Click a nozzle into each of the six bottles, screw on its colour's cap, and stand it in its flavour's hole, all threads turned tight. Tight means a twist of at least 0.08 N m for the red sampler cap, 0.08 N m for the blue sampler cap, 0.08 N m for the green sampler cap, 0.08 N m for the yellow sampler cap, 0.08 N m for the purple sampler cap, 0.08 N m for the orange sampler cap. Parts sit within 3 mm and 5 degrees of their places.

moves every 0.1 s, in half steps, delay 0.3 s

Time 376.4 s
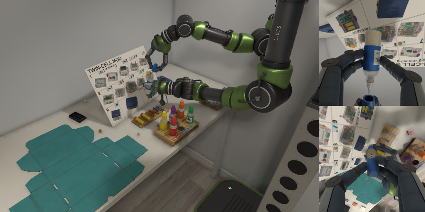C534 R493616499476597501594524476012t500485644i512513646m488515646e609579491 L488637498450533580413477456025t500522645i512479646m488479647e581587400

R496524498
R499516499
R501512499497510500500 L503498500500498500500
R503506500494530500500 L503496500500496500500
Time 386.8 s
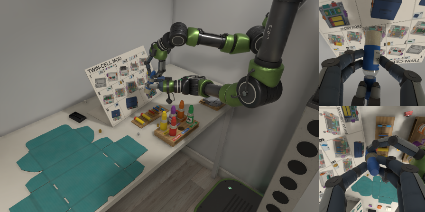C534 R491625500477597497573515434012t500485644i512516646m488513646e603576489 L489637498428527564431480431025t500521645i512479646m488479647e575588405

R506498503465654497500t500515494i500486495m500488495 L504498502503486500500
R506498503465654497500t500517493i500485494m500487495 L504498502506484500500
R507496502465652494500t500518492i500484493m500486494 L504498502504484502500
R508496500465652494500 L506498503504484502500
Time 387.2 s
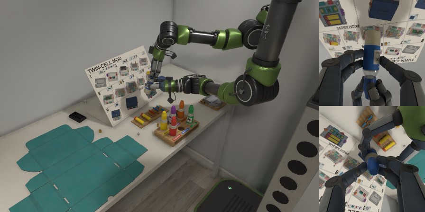C534 R491625500476597497505498400013t500485644i512516646m488513646e592568487 L489637498424526559436481425025t500521645i512479646m488479647e574588407

R508496500462652494500i500484494 L506498503503486500500
R507496499463652495500 L506498503503486500500
R507496499463652495500t500515494i500487495m500489496 L504498502503486500500
R507496499462652494500t500512495i500489496m500492497 L504498502503486500500
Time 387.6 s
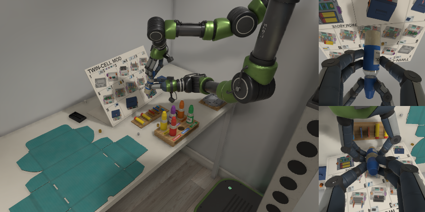C534 R491625500475597498432481429012t500485644i512515646m488512645e579556489 L489637498419525553442483420025t500521645i512479646m488479647e573588411

R506496497461652495500 L504496502503486500500
R506496497461652495500 L504498502503486500500
R504498496462652497500 L504498502504484502500
R504498496461652495500 L506498503503484503500
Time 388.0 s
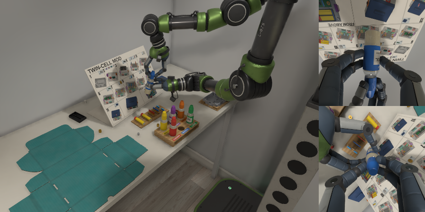C534 R491625500475597499403475504012t500485644i512515646m488512645e573548495 L489637499415524547448485416025t500521645i512479646m488479647e572588414

R506496495459652497500 L504498502503484503500
R504496496459652497500 L504498502503486500500
R503496494460652498500 L504498502503486500500
R502496496460652498500t500513495m500491497 L504498502503486500500
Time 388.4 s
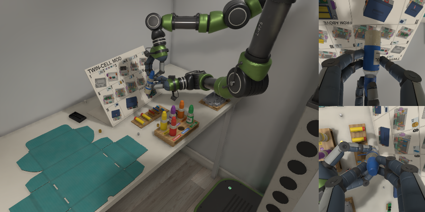C534 R491625500476597500437485576012t500484644i512515646m488512645e578555500 L489637499412523541455486412025t500521645i512479646m488479647e570588418

R502496496460652498500t500512495 L504498502504486502500
R502496496462652499500t500514494i500488495m500490496 L504498502504486502500
R500496497462650499500t500516493i500486495m500488495 L503498500504484502500
R500496497465642500500t500512495i500489496m500491496 L503498500503486500500
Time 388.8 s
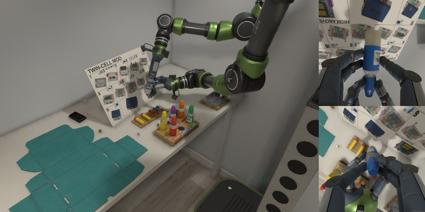C534 R491625499477597499513503599012t500484644i512515646m488512646e591567500 L489637499409522534462487408025t500521645i512479646m488479647e569587423

R499496499467628503500i500490496 L503498500503486500500
R499496499473604503500t500513495i500490496m500489496 L503500500503490500500
R499496499481578503500t500515494i500488495m500487494 L503498500503492500500
R499496499489550502500t500516493i500487495m500484493 L501500499
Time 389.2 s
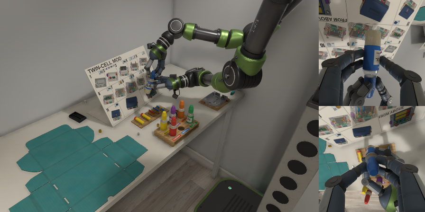C534 R491625499478598499579518558012t500485644i512515646m488513646e603575496 L489637499406521528469489405025t500521645i512479646m488479647e568586427

Rt500517492m500482492
Rt500517493i500489496m500481492
L503498500500498500500
L503498500
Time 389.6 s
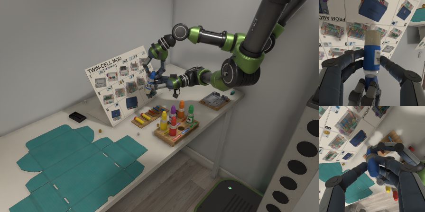C534 R491625500477597498596523513012t500485644i512513645m488515646e607578493 L490637499405521524474490404025t500521645i512479646m488480646e568586430

hold
Lt500484494i500511497m500513496
R503496497499502501500 L503498500499500501500t500494498i500504499m500504499
R503496497499504501500 Lt500501500i500499500m500499500
L501498499496500501500t500502500i500498500m500498500
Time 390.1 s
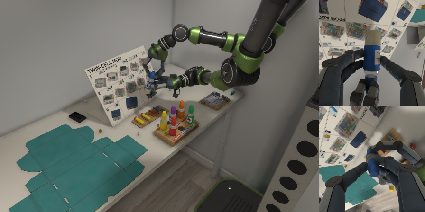C534 R490625500476597498597524508011t500485644i512512645m488515646e607578493 L489637499405521524474490404025t500522646i512479646m488480646e568585430

R501498499499504499500 L501500499496500501500t500502499i500496500m500496500
Lt500503499i500495500m500495500
R503498500500500500500 L504498499t500510499i500489500m500490500
L520494495t500509500i500491500m500491500
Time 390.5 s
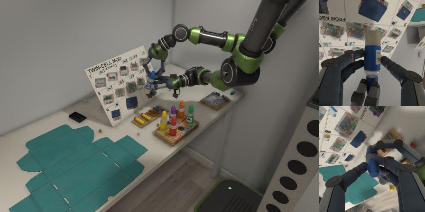C534 R490625499476597498597524507011t500485644i512512645m488515646e607578493 L490637499405521524474490404029t500525646i512478646m488479646e568585430

R500494500t500516493i500490496m500480491 L533490489t500506500
R486468499504496504500 L524490479500496494500
R469436498508492509500 L499492466501494489500
R456406499514486512500 L466498450501490480500
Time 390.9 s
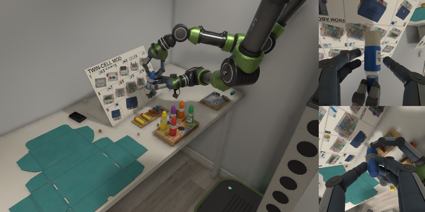C534 R490625499476597498597524506011t500485644i512512645m488515646e607578493 L490637499405521523474488404045t500532645i512469646m488470646e568585430

R456396499516482512500 L441504435500488473500
R481420493518478508500 L429510416499488469500
R513460488517476501500 L427514399498488464500
R549504480515474492500 L432514383496490463500
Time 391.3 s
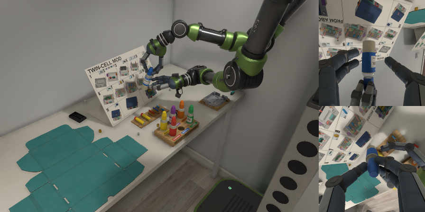C534 R487618499473596500596527511011t500485644i512512645m488515646e604577493 L491636495406526521476489404050t500534645i512467646m488467646e569587425

R575532475513472485500 L441514375495494462500
R595552471509470481500 L455514373495498462500
R608560467508470476500 L467518374496502463500
R615564466504470472500 L479518384496504466500
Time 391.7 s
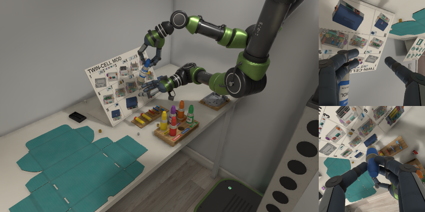C534 R486609498471596506593527524011t500485644i512512645m488515646e603576492 L480639481411543515480492402050t500534645i512467646m488467646e569588417

R621564469503470468500 L484514399496506471500
R623562475503472465500 L477498427498508477500
R624562479502474463500 L464480454501512483500
R624564482502474463500 L452456489505514490500
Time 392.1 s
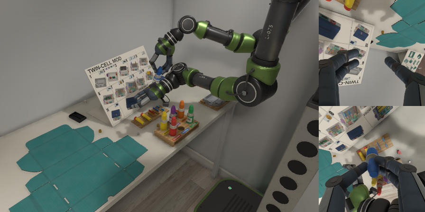C534 R501618494481598507591515540011t500485644i512512645m488515646e612581491 L473643462421560514479494402050t500534645i512467646m488467646e575588407

R620568481499472460500 L447440516507518496500
R618568469495466459500 L449430533510520499500
R610564455489456458500 L458426538510522499500
R600550434481440461500m500479490 L469428531506524497500
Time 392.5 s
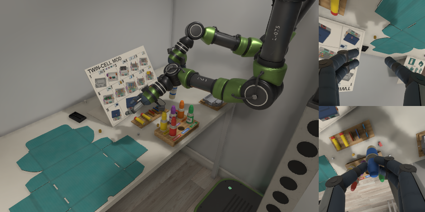C534 R520628490498600507585498553011t500485644i512512645m488515646e621584490 L469641453430569518473497404050t500534645i512467646m488467646e578588405

R584536416475426466500 L480432523503526494500
R556520401470414479500 L492440510499528493500
R525508391465412494500 L500448500495530491500
R480500394470420514500 L511464488489528491500
